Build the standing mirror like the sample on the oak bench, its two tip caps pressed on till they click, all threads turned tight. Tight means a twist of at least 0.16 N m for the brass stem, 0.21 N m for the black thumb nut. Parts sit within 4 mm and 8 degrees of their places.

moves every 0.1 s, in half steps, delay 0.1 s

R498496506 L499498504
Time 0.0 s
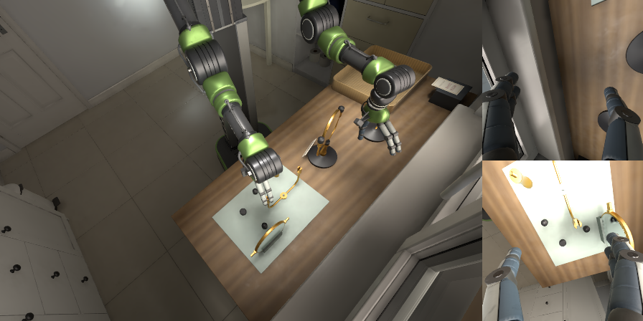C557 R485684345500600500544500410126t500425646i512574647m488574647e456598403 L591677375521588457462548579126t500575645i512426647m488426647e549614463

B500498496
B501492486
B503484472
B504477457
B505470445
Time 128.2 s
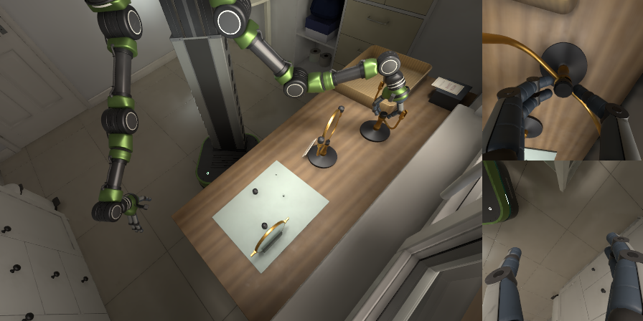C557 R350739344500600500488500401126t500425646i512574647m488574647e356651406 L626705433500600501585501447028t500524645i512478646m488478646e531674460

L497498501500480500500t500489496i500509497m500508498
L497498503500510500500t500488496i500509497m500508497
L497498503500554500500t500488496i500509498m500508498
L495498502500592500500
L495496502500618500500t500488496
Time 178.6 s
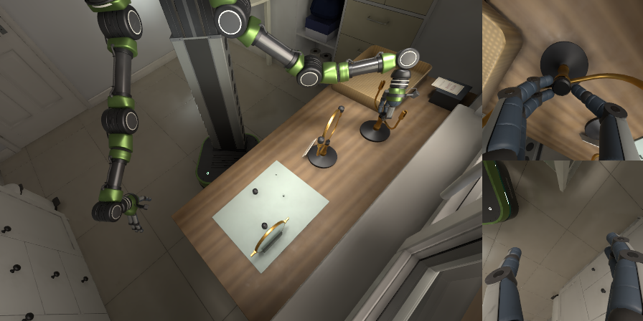C557 R350739344500600500488500401126t500425646i512574647m488574647e356651406 L626706432500600505479505402029t500523645i512476647m488479646e545661461

Lt500504501m500495501
hold
L497496503
L497482503498504493500
L495462502495506485500
L495442502491508467500
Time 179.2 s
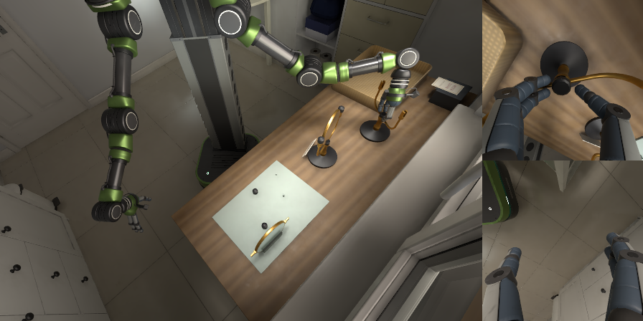C557 R350739344500600500488500401126t500425646i512574647m488574647e356651406 L626704432502600504478505403037t500528646i512473647m488474647e544662461

L492426499489512454500
L486410493490528443500
L482398485496544439500t500496500i500504500m500504500
L477398475503556437500t500495500i500505500m500505500
L473404469508558435500t500496499i500503499m500503499
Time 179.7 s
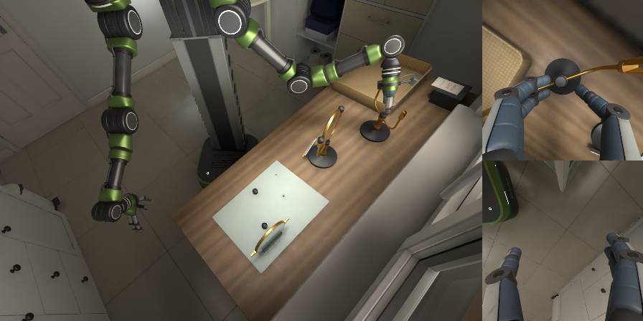C557 R350739344500600500488500401126t500425646i512574647m488574647e356651406 L624687430538592494462510408033t500526646i512475647m488475647e533673462

L465414462511558434500t500489496i500509497m500509497
L458420457513556433500t500497499i500502499m500503499
L451428453516554431500t500494498i500505499m500506499
L447434447519552430500t500504502i500498501m500497501
L439442440522552432500m500497501
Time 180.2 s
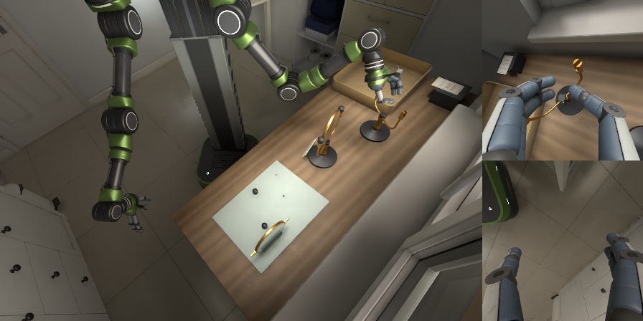C557 R350739344500600500488500401126t500425646i512574647m488574647e356651406 L617668421573565478441544432018t500517643i512482645m488483645e521681461

L432448433528552434500i500497501
L426456427534552436500
L421464423539550439500
L414470418545550444500
L411476415550550448500
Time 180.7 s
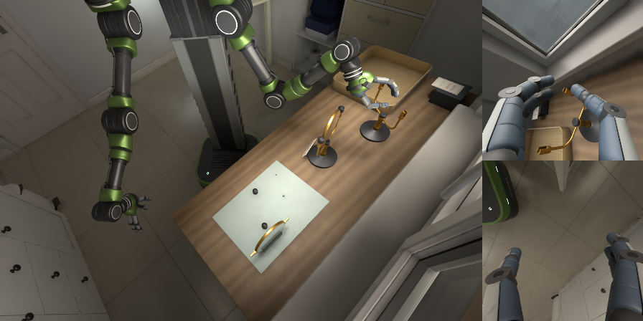C557 R350739344500600500488500401126t500425646i512574647m488574647e356652406 L603658405584533458452583470025t500522645i512479646m488479646e507687457

L408482414557550453500
L408488414560550458500
L405494415560550458500
L406500418559550455500
L406504420555550452500
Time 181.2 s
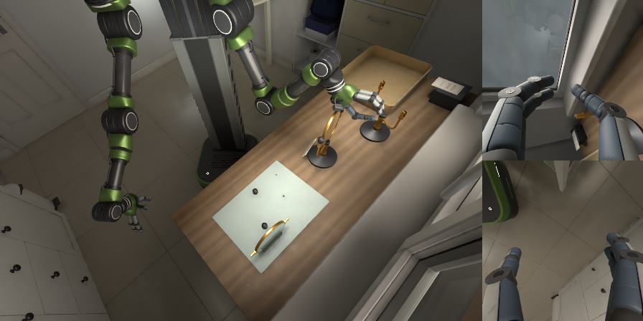C557 R350739344500600500488500401126t500425646i512574647m488574647e356652407 L583655385575527440483596522025t500522645i512479646m488479646e499688450

L406508420555550452500
L407512422559550455500
L409512423562550458500
L414514427564550463500
L415516429565552468500
